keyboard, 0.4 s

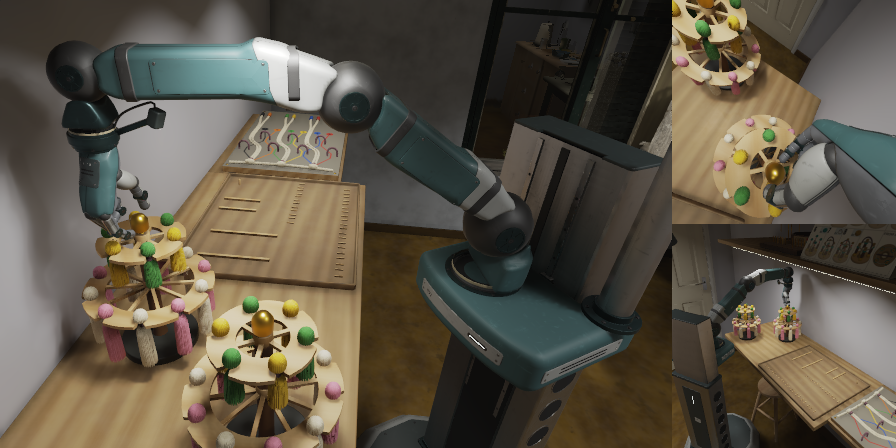R -304 382 626, 17 80 57, -26 60 -76, 22, tips 15 21 124, 16 73 126, 6 44 74. Base. Camera 658, 3 51 86, 100 -6 0

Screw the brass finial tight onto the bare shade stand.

> d5 r1 w1 q46
